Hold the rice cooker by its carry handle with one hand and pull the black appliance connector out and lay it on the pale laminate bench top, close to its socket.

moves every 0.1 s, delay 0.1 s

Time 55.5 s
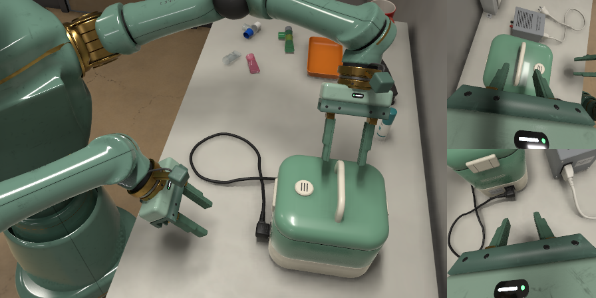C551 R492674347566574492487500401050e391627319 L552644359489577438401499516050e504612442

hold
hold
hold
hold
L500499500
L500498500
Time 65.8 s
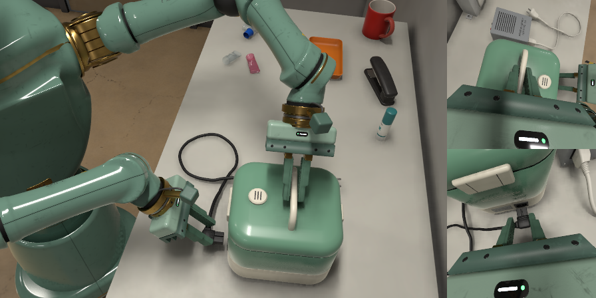C551 R492686347563577493489500401031e393634321 L530653347493576436401500510014e504615448

R498500501
hold
hold
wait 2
R501500500
hold
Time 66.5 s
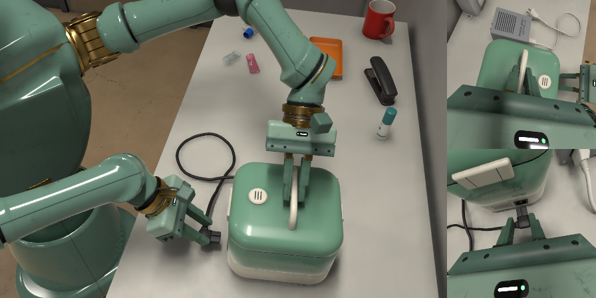C551 R491686347563577493489500401031e393633319 L530653347493576436401500510014e504615448

R501500500
hold
hold
hold
L502493502
L504485503
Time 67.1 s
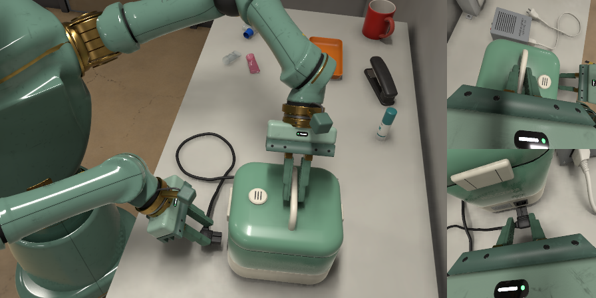C551 R492686347563577493489500401031e393634320 L530653347493576436401500510014e504615448

L517482505500501499500
R500498502500499500500 L529484508498503499500
R512499503500498500500 L536493511498503500500
R525501505500497499500 L535499510499502499500
R526504505500497498500 L522501506
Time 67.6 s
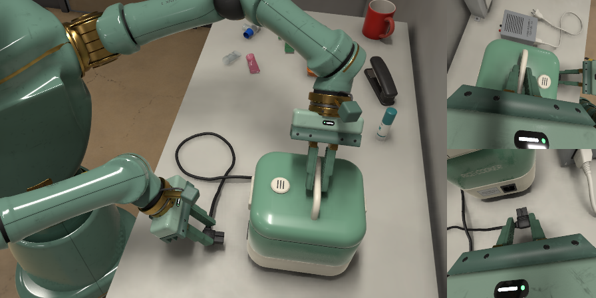C551 R494686347563578494490500400031e394634322 L542649351490577437401499515014e505615443

R520506504500497498500 L508500502
R511508502 L503499499
R504511502 L504499499
R500511501 L505500500
R499508501 L504500500
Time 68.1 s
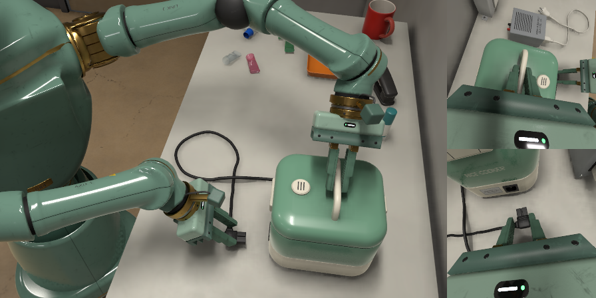C551 R504691349564577497494500400031e400639330 L549652351490577437401500515014e505617439

L502499500
hold
hold
hold
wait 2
R498499500
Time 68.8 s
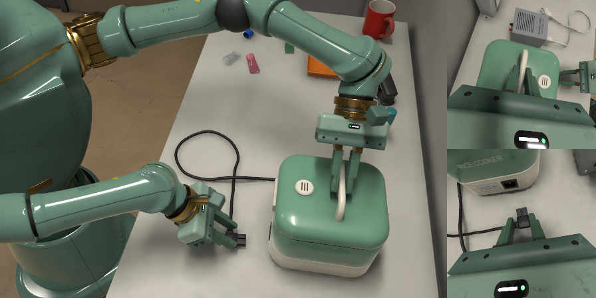C551 R504693349564577497494501400031e400641331 L551652351490577437401500515014e506617437

hold
R498499500
hold
hold
R499499500499500500521 L499501500500500500538
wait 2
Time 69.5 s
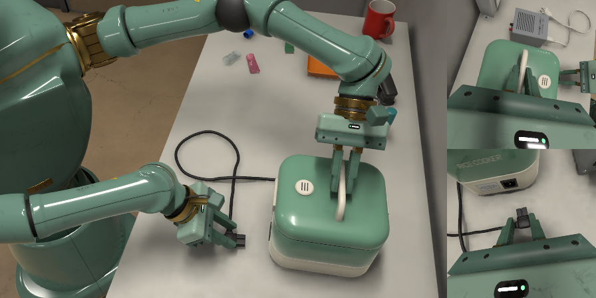C551 R504693349564577496494500400039e400641330 L551653351490577436401499515016e506617437

hold
R498488501 L501491507
R495468501e497484493 L502476520
R493452501 L503464529
R493447501 L504461532e498496514
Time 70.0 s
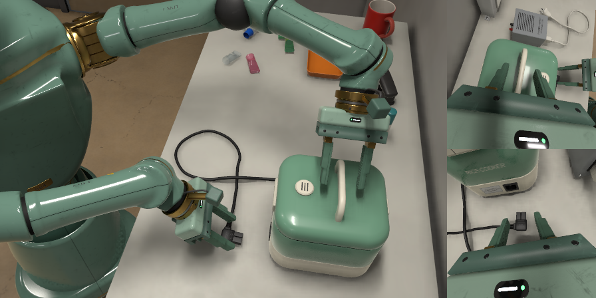C551 R503687349564577496494500400052e399637329 L552648355490577437401500515052e505616440

R495459501 L503470524
R498481501 L502487512
hold
hold
hold
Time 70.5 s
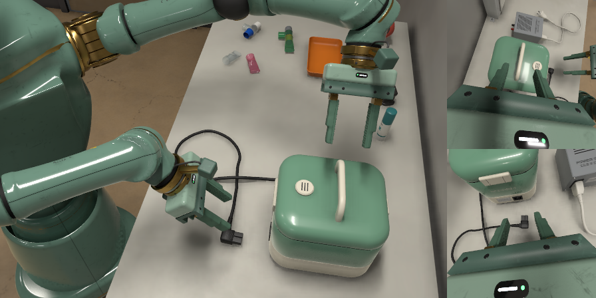C551 R501671349564577496494500400052e398628327 L553637364490577436401500515052e505614444

hold
hold
R500499500 L499499501
hold
L499499501
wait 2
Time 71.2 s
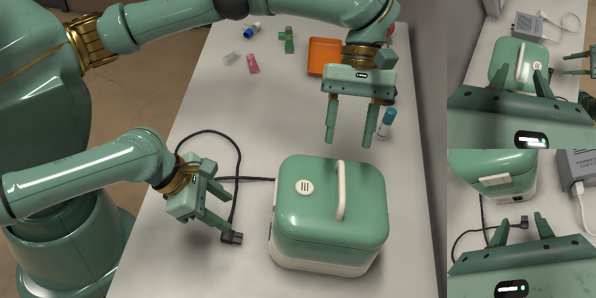C551 R501671349564577496494500400052e398628328 L553637365490577437401499515052e504614444

hold
hold
hold
hold
hold
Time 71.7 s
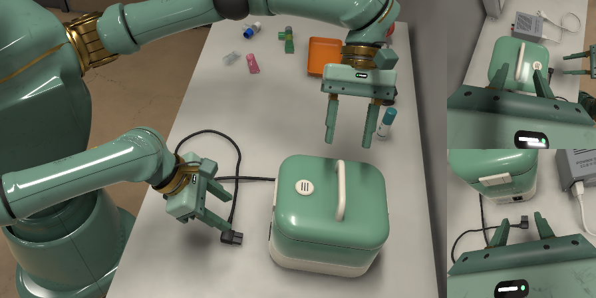C551 R501671349564577496494500400052e398628328 L553637365490577437401499515052e505614444

hold
hold
hold
hold
hold
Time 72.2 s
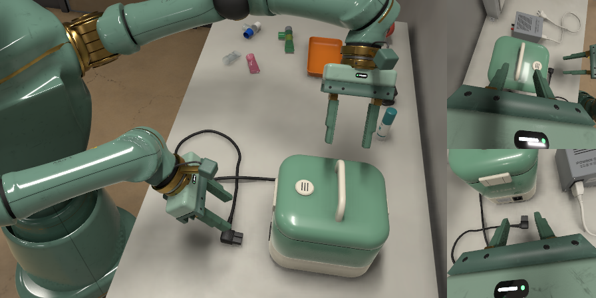C551 R501671349564577496494500400052e398628328 L553637365490577437401499515052e504614444

done
